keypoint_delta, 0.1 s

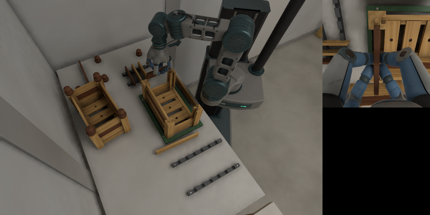R -4 776 674, 0 100 1, -29 1 -96, 12, tips 0 -15 156, 16 0 156, 0 16 156, -15 0 156. Base. Camera 979, 1 86 51, 100 -1 0

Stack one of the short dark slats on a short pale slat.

R500506500496501488503501511t500521487i466500475m500466475r532500478 B500500500
